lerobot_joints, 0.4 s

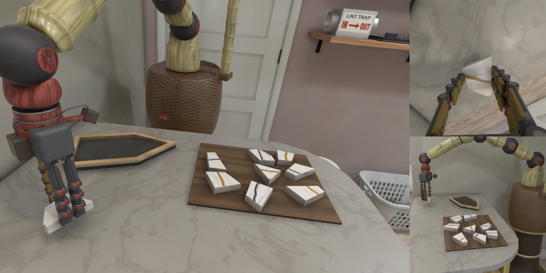R joints -11 64 -2 58 0 59 24, 825 150 73, 1 0 -100, 23 97 0, 56. Torso joints 292. Base. Camera 1044 516 432, -82 -30 -48, -39 92 9
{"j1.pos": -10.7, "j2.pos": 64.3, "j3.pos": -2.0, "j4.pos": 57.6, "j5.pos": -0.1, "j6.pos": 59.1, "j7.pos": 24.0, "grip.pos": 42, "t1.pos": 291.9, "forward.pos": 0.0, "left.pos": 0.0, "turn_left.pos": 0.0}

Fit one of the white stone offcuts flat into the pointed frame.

{"j1.pos": -10.6, "j2.pos": 55.9, "j3.pos": 1.0, "j4.pos": 67.9, "j5.pos": -0.4, "j6.pos": 54.6, "j7.pos": 40.3, "grip.pos": 38, "t1.pos": 291.9, "forward.pos": 0.2, "left.pos": 0.1, "turn_left.pos": 0.0}
